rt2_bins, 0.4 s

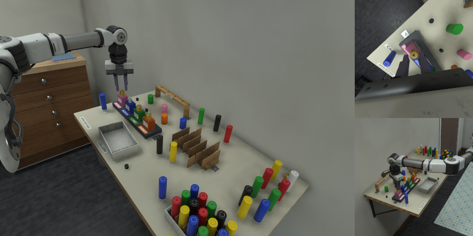R 691 417 107, 1 0 -100, 90 -43 1, 26. Base. Camera 323 -357 521, 57 60 -56, 76 -65 7

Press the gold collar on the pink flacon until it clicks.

0 128 128 126 128 129 128 228 128 128 128
